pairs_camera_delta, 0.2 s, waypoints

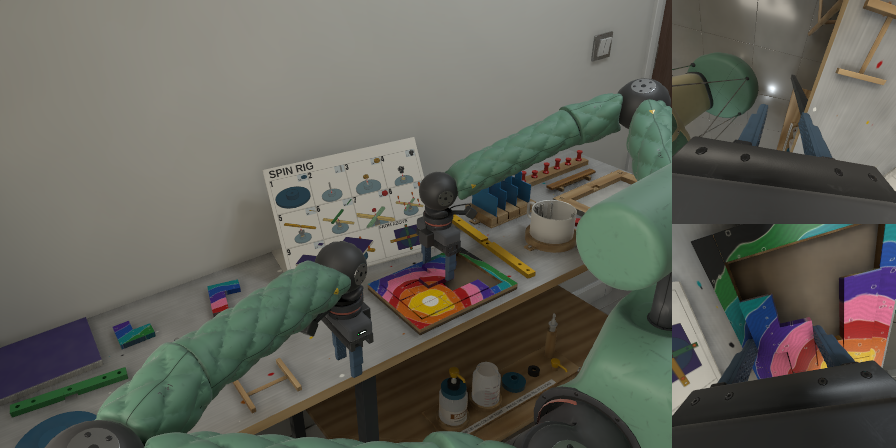R 250 105 1493, 8 86 50, 50 40 -77, 78. L 23 252 1119, 7 86 50, -50 -40 77, 45. Base. Camera 889, -7 -86 -50

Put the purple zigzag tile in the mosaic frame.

R: position x=-3 y=+6 z=+4 grip=-10 | L: position x=+0 y=+0 z=+0 grip=-1 | base forward=+0 left=+0 turn_left=+0.0
